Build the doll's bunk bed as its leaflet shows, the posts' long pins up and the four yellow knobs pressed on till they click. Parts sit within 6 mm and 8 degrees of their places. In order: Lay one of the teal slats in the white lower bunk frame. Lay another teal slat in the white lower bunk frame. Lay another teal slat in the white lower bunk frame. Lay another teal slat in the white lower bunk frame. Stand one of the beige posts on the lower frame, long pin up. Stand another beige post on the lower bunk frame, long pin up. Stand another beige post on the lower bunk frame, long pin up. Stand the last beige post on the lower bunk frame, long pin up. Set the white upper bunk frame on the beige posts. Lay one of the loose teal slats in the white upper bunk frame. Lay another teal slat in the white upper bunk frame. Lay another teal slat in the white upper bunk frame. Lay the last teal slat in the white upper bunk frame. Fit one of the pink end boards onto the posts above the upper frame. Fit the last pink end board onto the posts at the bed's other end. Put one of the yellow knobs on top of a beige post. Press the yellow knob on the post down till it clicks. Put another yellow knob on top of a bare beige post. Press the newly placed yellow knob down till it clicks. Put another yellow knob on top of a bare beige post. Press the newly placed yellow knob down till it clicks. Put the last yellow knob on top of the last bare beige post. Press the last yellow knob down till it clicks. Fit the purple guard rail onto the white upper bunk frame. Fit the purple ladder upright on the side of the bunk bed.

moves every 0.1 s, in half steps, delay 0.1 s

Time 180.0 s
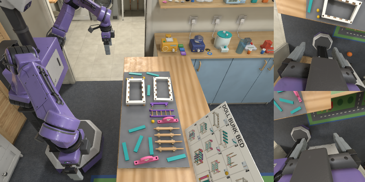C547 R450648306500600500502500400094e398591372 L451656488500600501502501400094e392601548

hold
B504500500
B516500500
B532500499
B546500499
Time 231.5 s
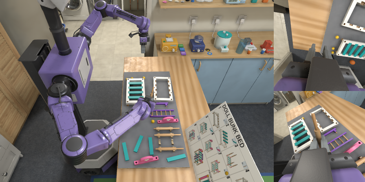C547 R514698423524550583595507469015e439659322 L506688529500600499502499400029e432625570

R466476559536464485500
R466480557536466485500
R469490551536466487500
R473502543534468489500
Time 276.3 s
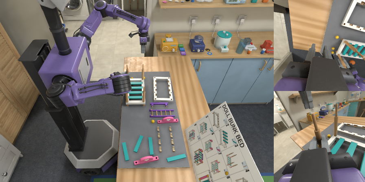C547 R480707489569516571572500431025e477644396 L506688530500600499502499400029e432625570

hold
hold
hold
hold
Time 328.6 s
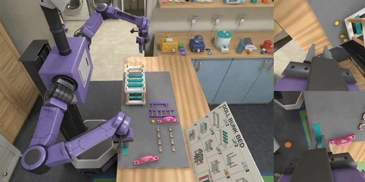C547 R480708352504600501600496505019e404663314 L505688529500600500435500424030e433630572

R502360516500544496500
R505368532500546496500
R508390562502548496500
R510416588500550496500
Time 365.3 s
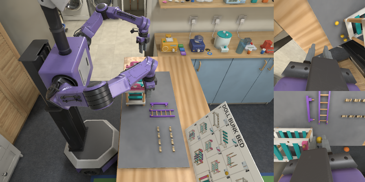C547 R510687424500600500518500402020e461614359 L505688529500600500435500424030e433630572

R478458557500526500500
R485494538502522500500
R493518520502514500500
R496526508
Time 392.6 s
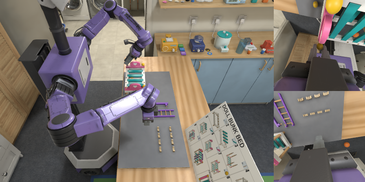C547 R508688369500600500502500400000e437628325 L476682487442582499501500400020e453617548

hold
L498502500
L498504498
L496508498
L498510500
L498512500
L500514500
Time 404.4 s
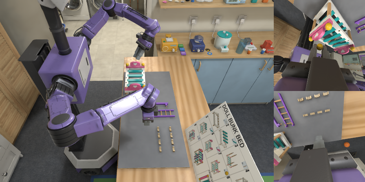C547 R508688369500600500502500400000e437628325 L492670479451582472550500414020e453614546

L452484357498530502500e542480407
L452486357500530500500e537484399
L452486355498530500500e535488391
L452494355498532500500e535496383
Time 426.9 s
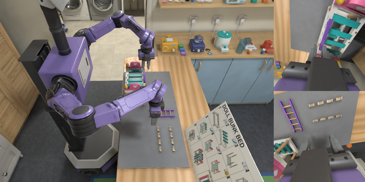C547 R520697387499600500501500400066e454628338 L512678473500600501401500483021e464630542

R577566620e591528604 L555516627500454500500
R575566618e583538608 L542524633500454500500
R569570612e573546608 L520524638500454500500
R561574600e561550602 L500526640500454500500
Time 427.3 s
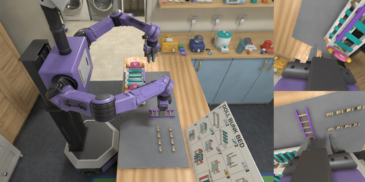C547 R532708405499600500501500400066e468633355 L519681493500600500409500459021e459633552

R546574577e544548583 L478524637500454500500
R531572551e527546555 L460524631500456500500
R517558528 L447522619502458500500
R508544512 L441518606502462500500
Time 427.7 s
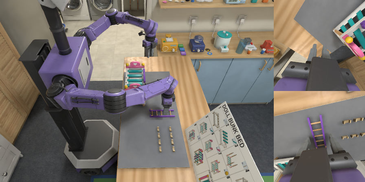C547 R538719415499600500501500400066e474640367 L515685514500600500421500438021e447636565

L444514588502468502500
R500512500 L454512571500476502500
R500504500500498498500 L467508551500482502500
R500502498 L477506535500488502500
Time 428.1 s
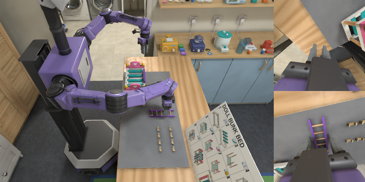C547 R538722416500600500501500400066e475642367 L507688527500600500432500427021e437639572

L486504518
hold
hold
hold
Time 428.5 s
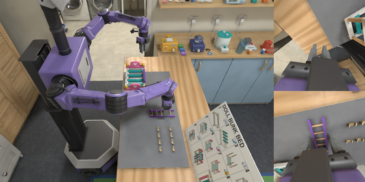C547 R538722416500600500502500400066e475642367 L505688529499600500434499425021e435640574

R500510500
R500520500
R500532500
R500536500
R500534498
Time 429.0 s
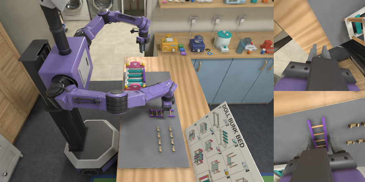C547 R538726416500600500502500400066e475644368 L505688529499600500434500425021e435640574

R500528498
hold
R500508500
hold
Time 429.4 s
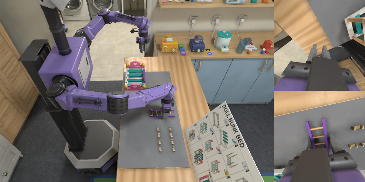C547 R538729416500600500502500400066e476645368 L505688529499600500434500425021e435640574

R500500500500502500460
R500500500500502500460
R500500500500500500460
R500500500500500500490
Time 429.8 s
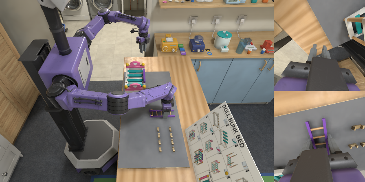C547 R539730416500600500502500400053e476645369 L505688529499600500434499425021e435640574

R500500500500500500490
R500500500500500500490
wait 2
R498488500 L500490490498502496540
R498472500500502500500e498492492 L499480476494502494540
R498444500502510506500 L501458448488506486540
R496416502504520512500 L498438422481508480516e502496498
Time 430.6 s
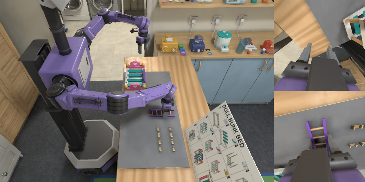C547 R538726416500600500500500400053e475644368 L506686526502600497433499426063e434639574

R496390502507528520500 L499420398475512475500e500490498
R494372502509534524500 L497408386471514473500e506486494
R494362504509538526500 L497402378469516471500
R492356504509540528500 L497400376469516471500
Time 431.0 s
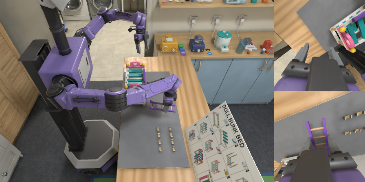C547 R538708416489599505483503401053e474637369 L505673510515597483428499430070e435637573

R492354504509542528500e495458526 L497398374467516471500
R492354504509542528500 L497398374465516471500
R494354504511540528500 L497396372465516471500
R494356506511540528500 L495396372463516473500e525478477
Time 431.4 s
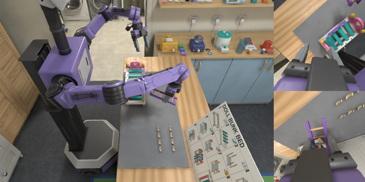C547 R537686417477596514461504408053e473630373 L505657490528590465422500437070e438633570

R490364510511540528500 L495396372463514473500e531480473
R484376516511540528500 L497400372463516473500
R477396525513540526500 L501412374463516473500
R469416531515540526500 L507432380463516475500
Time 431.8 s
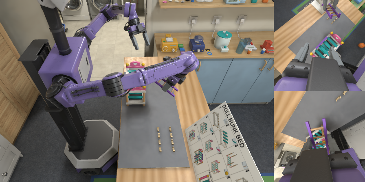C547 R535665419468591526442502419053e473627380 L504641470536577447417500444070e443629566

R459440541517542524500 L513466398469512481500
R449460547517542524500 L520498417478508487500e535512477
R447478551519540520500e474474423 L520514443
R447488551518536518500 L517520464492502494500
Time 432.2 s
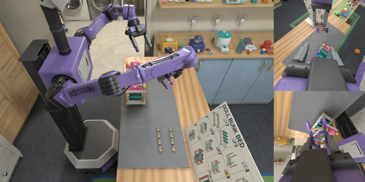C547 R528658426465584541425500434053e470622373 L507638456539566436414500448070e448629562

R455492545518530514500
R461496537514526512500 L506508492
R473496527510518508500
R480498519508512504500 L500502500500500500500
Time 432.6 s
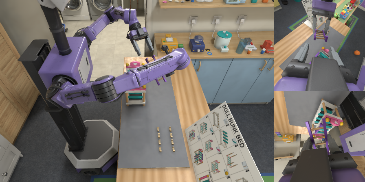C547 R521657432466578552416500446053e466620364 L508640454540564434414500448070e449630561

hold
R496500506
L500500500
hold
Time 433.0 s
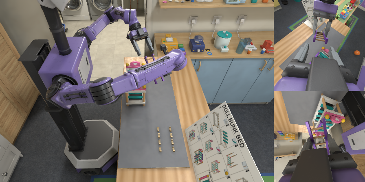C547 R520657433467577555414501448053e465619362 L508640454540564434414500448070e449630561

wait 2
L504504492
L506510486
L511518478502500498500
L515524472
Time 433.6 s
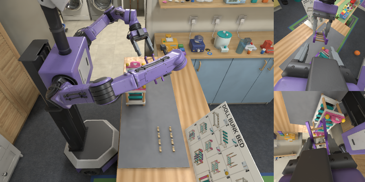C547 R520657433467577555414501448053e465619362 L509641452540564434414500448070e451630560

L517526470
L517528472500500500500
L513522478
L510516484
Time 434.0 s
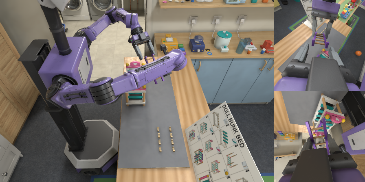C547 R520657433467577555414501448053e465619362 L511645448540564435414501449070e454630557

L506510490
hold
hold
L500500500500500500460
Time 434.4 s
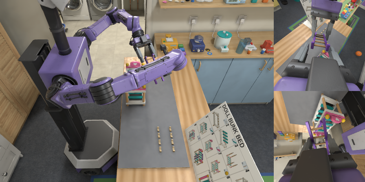C547 R520657433467577555414501448053e465619362 L512646446540564435414501449070e455630556

L498500500500500500460
L498500500500500500460
L500500500500500500490
R498500500500502502500 L500498500500500500490
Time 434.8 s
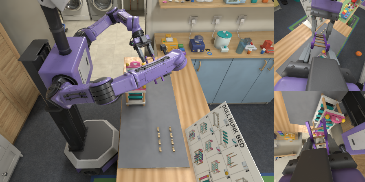C547 R520657433467577555415501448053e465619362 L512647446540564435414501448053e455630556

L500498500500500500490
hold
R500500500 L500500500
hold
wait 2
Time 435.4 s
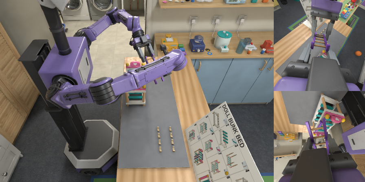C547 R520657433467577555414500448053e465619362 L512647446540564434414501449053e455630556

hold
R500498500500500500512
hold
hold
hold
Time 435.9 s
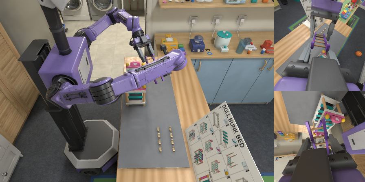C547 R520657433467577555414500448065e465619362 L512647446540564435414501448053e455630556

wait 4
R504492492
R508480484
R515464466496496498500
R519454451494488496500
R512468434488478490500
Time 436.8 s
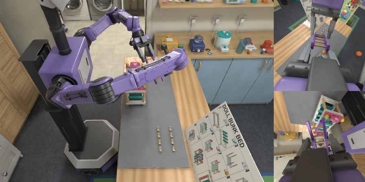C547 R522653430467577554415500448065e465618363 L512647446540564435414501448053e455630556

R502492424484468484500 L500498500
R488522416481462480500e491500476 L500488500502498502500
R480542411481458478500 L500472500504494502500
R476554409479456479500 L500442502508488506500e501462478
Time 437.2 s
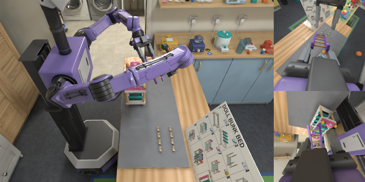C547 R522652419465584542425502434065e464618361 L512646446540565435415501448053e455629555

R474558409479456479500 L500414504512482510500e499440466
R472560413479456479500 L492388512516476514500e493420454
R472562413481458478500 L483376524518470516500e479408453
R472562413483458478500 L461384545520468515500e461414469
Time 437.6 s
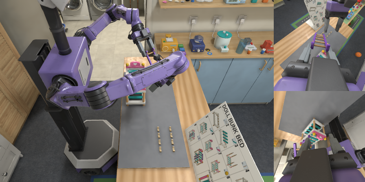C547 R518661405468591525442502418065e460619352 L512633448542571443420500440053e454619549

R474562413485458476500 L438404568520468517500
R474560415487458474500 L416438586518470518500
R476560417489458472500e454542421 L401468597516472518500
R476560419491458472500e450550421 L384490585514474518500
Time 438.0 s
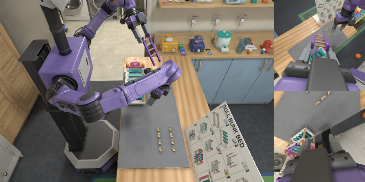C547 R514671391476596512462502407065e454624340 L503618457544580459431500427053e444609551

R478560419491458472500 L372500563515474520500
R478558423493460474500 L365504522515474520500e436462508
R480554427493462476500 L364508484517472522500e447446477
R482544436495466478500 L371516447515472522500e461436451
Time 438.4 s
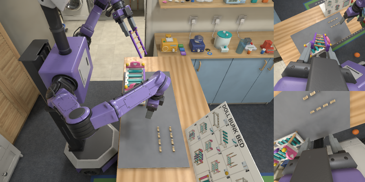C547 R510681379489599504485502401065e445632329 L484618467542586470443500418053e433604554

R487538448496472482500 L384532429515472524500
R491528462496480488500 L410566430511470526500e494452434
R493518476498488492500 L435600446509468528500e519474445
R498510488498494496500 L463628467507466528500e537496465
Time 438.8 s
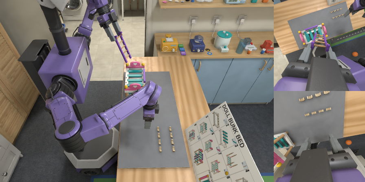C547 R508687370499600500500500400065e439637323 L466623456535592483456500410053e431595544

R500504496 L484642486507468528500e543508477
L496646498505468528500e544514483
L500648502505470526500e546518485
L502648502505470526500e548520483
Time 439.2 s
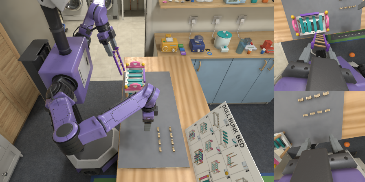C547 R508687369500600500501500400065e438638323 L463645454522597492474498404053e437596541

L502648502505472526500e545516475
L504648504505472526500e545518469
R500500500 L504642504505472524500e549522467
L510630504505474520500e551528469
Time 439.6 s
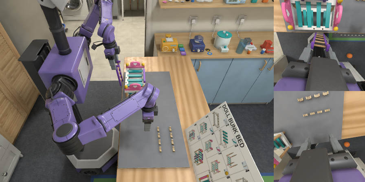C547 R508687369500600500501500400065e438638323 L464669454509600497489498401053e445599536

L516612502504478516500e551532473
L530588501502486510500e545532479
L540566501
L538546501
